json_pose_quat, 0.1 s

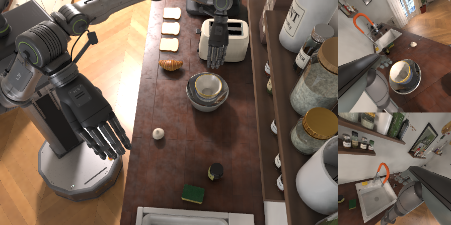R 754 38 766, 9 12 -99, 99 -10 8, 114, tips 18 -13 147, 25 124 148, 5 125 149, -15 125 145, -33 123 122. L 466 750 245, 0 0 -100, -64 77 -1, 114, tips 18 30 137, 25 -141 138, 4 -142 139, -15 -142 134, -34 -139 110. Camera 1125 -89 1449, -39 33 -86, 66 75 -1
{"right": {"position": [0.754, 0.038, 0.766], "rotation": [0.013, -0.738, -0.670, -0.072], "gripper": 0.114, "thumb": [0.018, -0.013, 0.147], "index": [0.025, 0.124, 0.148], "middle": [0.005, 0.125, 0.149], "ring": [-0.015, 0.125, 0.145], "little": [-0.033, 0.123, 0.122]}, "left": {"position": [0.466, 0.750, 0.245], "rotation": [0.001, -0.340, 0.940, -0.003], "gripper": 0.114, "thumb": [0.018, 0.030, 0.137], "index": [0.025, -0.141, 0.138], "middle": [0.004, -0.142, 0.139], "ring": [-0.015, -0.142, 0.134], "little": [-0.034, -0.139, 0.110]}}

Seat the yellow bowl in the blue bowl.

{"right": {"position": [0.755, 0.038, 0.766]}, "left": {"position": [0.462, 0.755, 0.249], "rotation": [-0.001, -0.340, 0.941, -0.001], "middle": [0.004, -0.142, 0.138], "little": [-0.033, -0.138, 0.111]}}
